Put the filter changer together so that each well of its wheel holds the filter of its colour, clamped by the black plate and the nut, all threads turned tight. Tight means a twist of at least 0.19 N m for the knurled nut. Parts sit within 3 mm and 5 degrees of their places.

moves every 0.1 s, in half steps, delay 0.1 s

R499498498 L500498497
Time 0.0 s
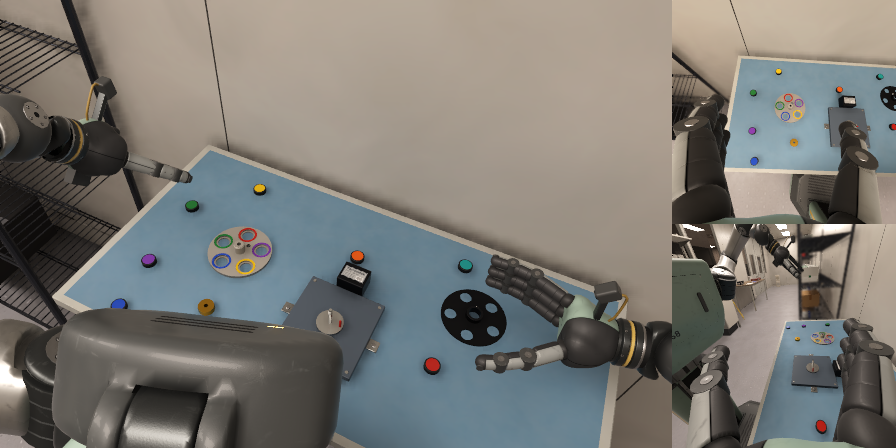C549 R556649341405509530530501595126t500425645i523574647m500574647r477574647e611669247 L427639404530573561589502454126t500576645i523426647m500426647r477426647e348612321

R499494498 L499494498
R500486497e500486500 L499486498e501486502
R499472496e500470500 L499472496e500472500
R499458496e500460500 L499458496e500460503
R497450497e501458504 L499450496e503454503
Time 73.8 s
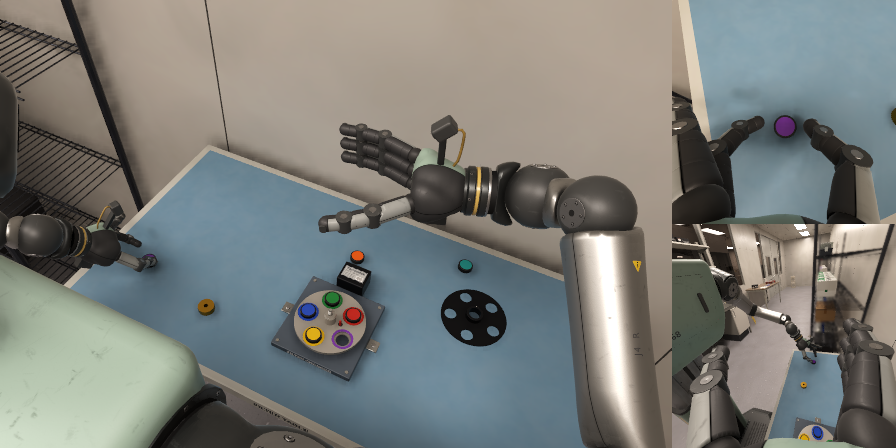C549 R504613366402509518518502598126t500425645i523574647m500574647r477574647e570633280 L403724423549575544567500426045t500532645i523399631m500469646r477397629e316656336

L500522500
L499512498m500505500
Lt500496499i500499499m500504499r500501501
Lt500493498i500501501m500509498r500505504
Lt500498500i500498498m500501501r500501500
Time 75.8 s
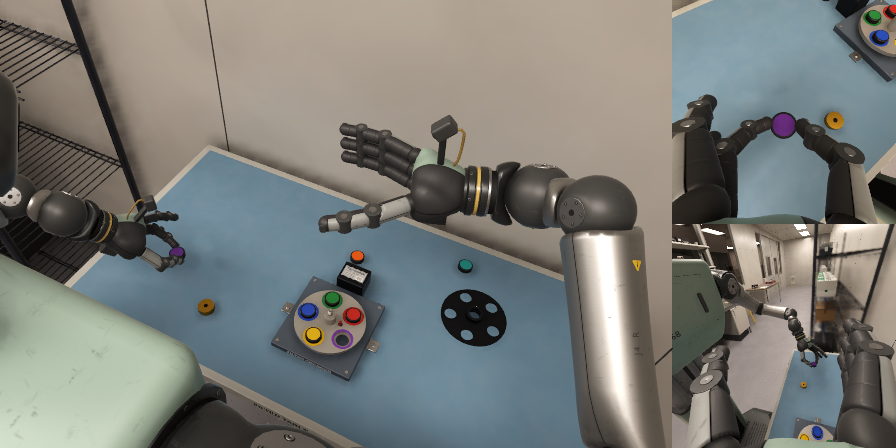C549 R504613366402509518518502598126t500425645i523574647m500574647r477574647e570633280 L426709413561575524535501406025t500522644i523420644m500479646r477417643e319654350

L593480457499538498500r500504502
L594484456500538500500
L595486458500538500500
L595490458500536500500
L597494456500538500500
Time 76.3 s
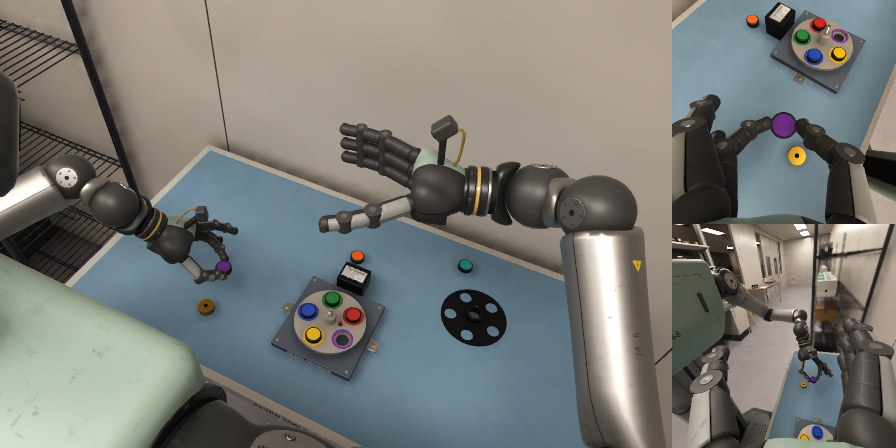C549 R504613366402509518518502598126t500425645i523574647m500574647r477574647e570633280 L452705401566575501499501400025t500522644i523422645m500479646r477421645e337662365

L594496456500538500500e590502559
L594496459499536498500e586484566
L594500459500538500500e592478564
L590504460500538500500e595474556
L588506461500536500500e600476543
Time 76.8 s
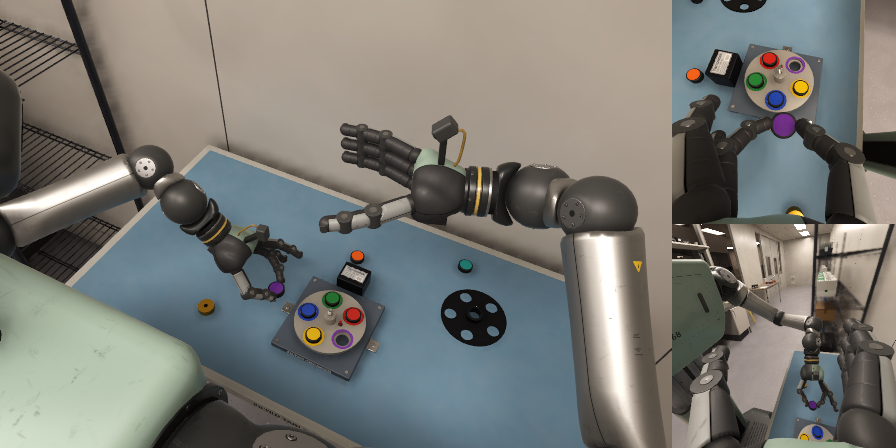C549 R504613366402509518518502598126t500425645i523574647m500574647r477574647e570633280 L481705388560576475460501408025t500522644i523422645m500479646r477421645e368660384

L585510461500536500500e608480531
L582514461500538500500e610470530
L578518465502538499500e610464524
L572522470502536499500
L559528473500534500500e610464503
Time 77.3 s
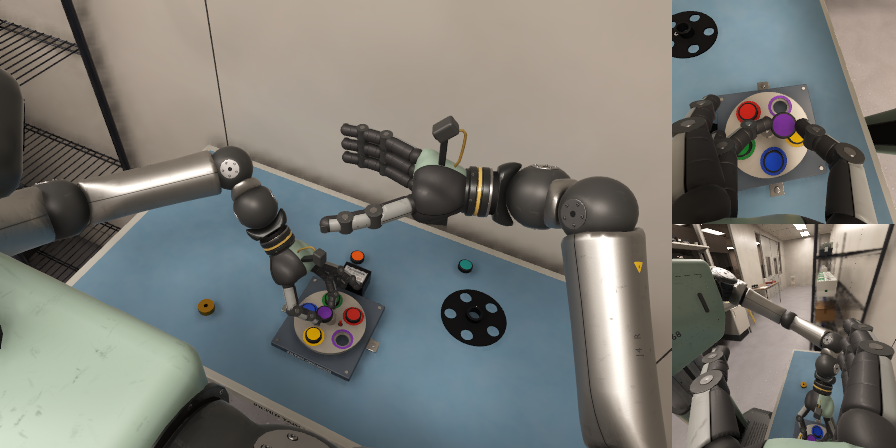C549 R504613366402509518518502598126t500425645i523574647m500574647r477574647e570633280 L501710379549576457433501426025t500522644i523422645m500479646r477421645e391654390

L538536480500528500500e588462501
L521540490502520499500e564474495
L505528496502510499500
hold
hold
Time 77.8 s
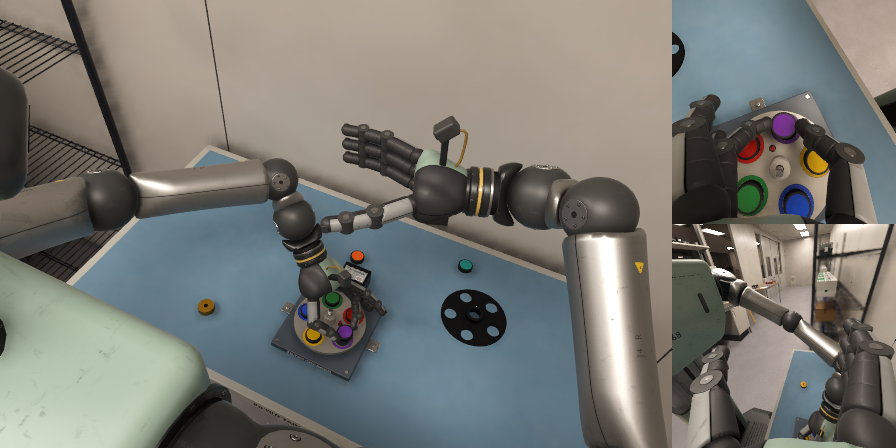C549 R505613366402509518518502598126t500425645i523574647m500574647r477574647e570633280 L509718375539576448420501440025t500522644i523422645m500479646r477421645e412648390

hold
L499498498
hold
L497500497
L493508495
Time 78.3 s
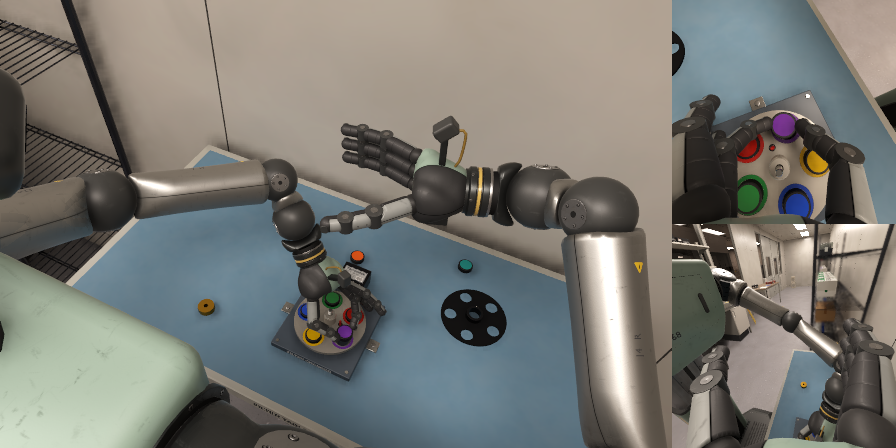C549 R504613366402509518518502598126t500425645i523574647m500574647r477574647e570633280 L509718375540576449420501440025t500522644i523422645m500479646r477421645e411648390

L492510494
L495508497
L496504498
hold
hold
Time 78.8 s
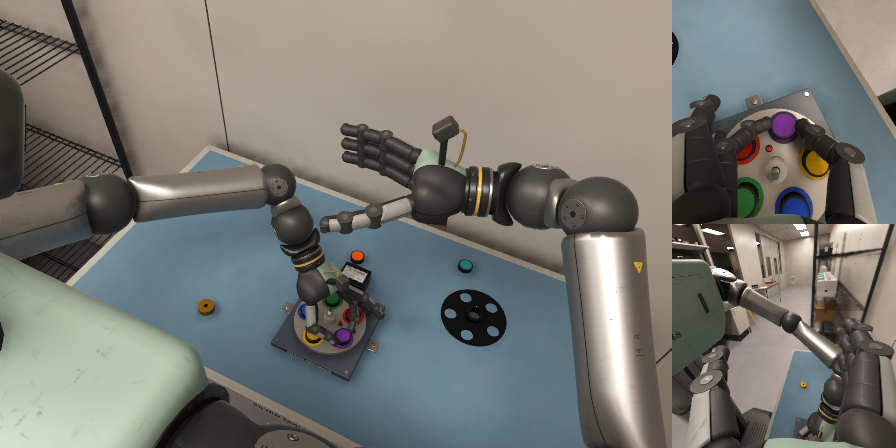C549 R504613366402509518518502598126t500425645i523574647m500574647r477574647e570633280 L508721375540576449420501440025t500522644i523422645m500479646r477421645e411649389

hold
hold
hold
L494498500
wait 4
L496500498
L496504498
L496506498
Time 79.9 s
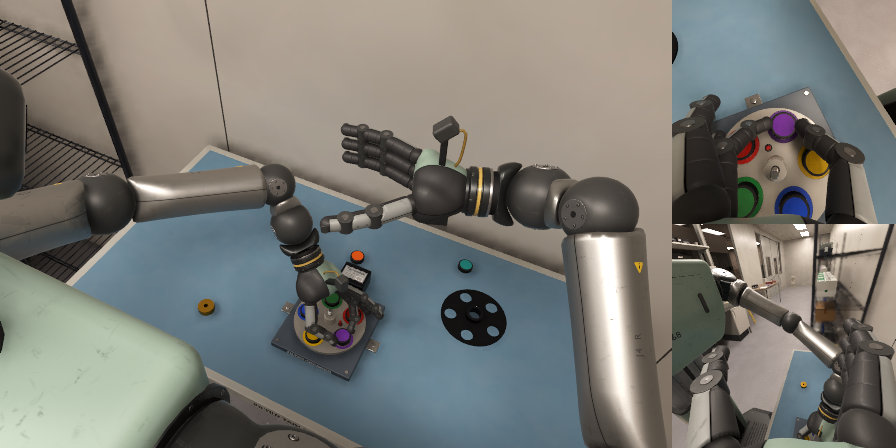C549 R504613366402509518518502598126t500425645i523574647m500574647r477574647e570633280 L508721375540576449420501440025t500522644i523422645m500479646r477420644e411649389

hold
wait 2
L495500497
L490500495t500494498m500509497
Lt500498499m500503499r500501500
Lt500501500m500500501r500501501
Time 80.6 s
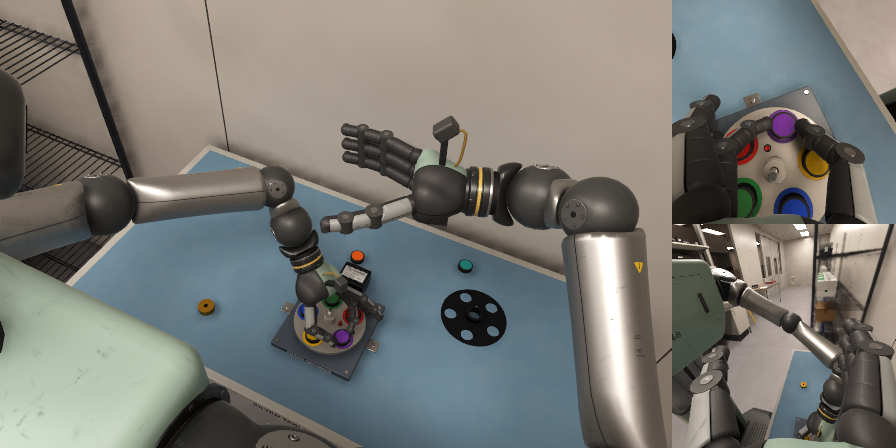C549 R504613366402509518518502598126t500425645i523574647m500574647r477574647e570633280 L508722375540576449420502440025t500522644i523422645m500479646r477418644e410650389

Lm500500499
Lt500502500m500500499r500502501
Lt500502500m500500499r500502501
Lt500504500m500498500
Lt500504500m500498500r500503502
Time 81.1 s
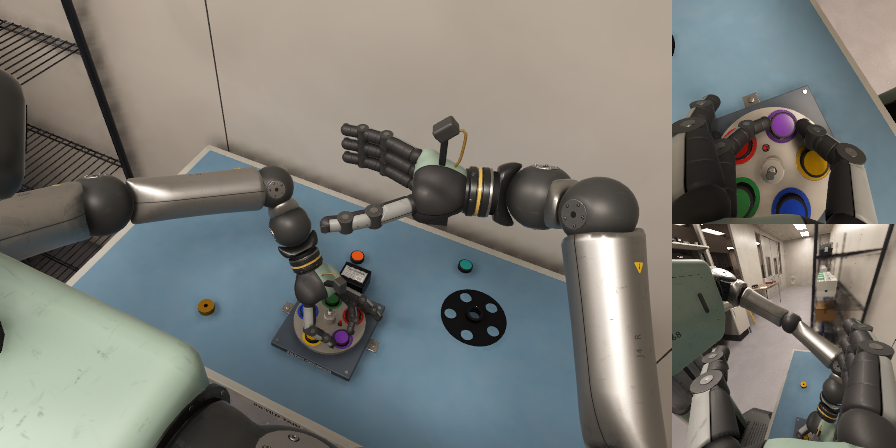C549 R504613366402509518518502598126t500425645i523574647m500574647r477574647e570633280 L507722374540576449420502440028t500523644i523422645m500477646r477416643e410650389

Lt500504500r500504502
hold
Lt500503501r500505502
hold
Lr500506502
Lr500506503
Lt500501500
L493500495t500500501r500506503
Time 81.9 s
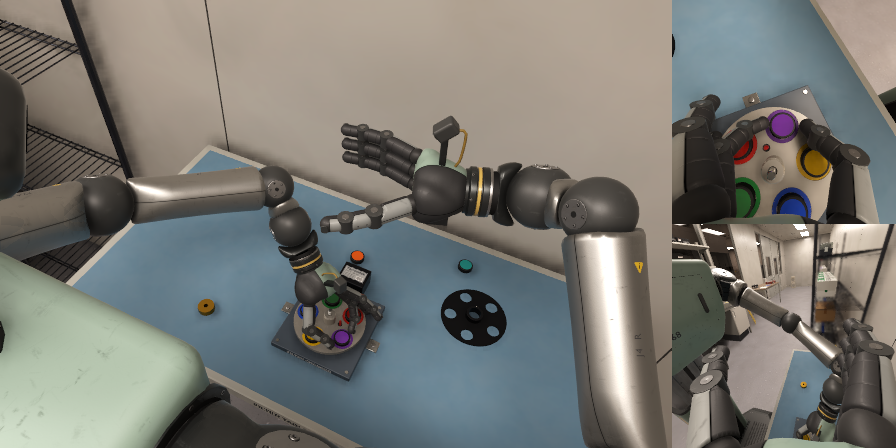C549 R504613366402509518518502598126t500425645i523574647m500574647r477574647e570633280 L507722375540576449420502440035t500527645i523422645m500475646r477418643e410650389

hold
L493500495r500507503
Lt500499500
L495500497r500508504
hold
Lt500500499r500509505
hold
Lt500500499r500510505
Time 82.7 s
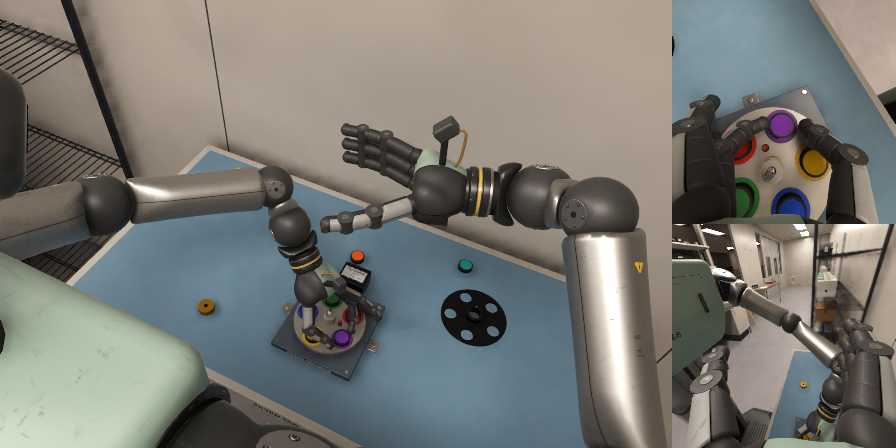C549 R504613366402509518518502598126t500425645i523574647m500574647r477574647e570633280 L507722374540576449420502440034t500526645i523422645m500475646r477417643e410650389

hold
Lr500509504
L493500495
Lr500509504
L492500497r500510504
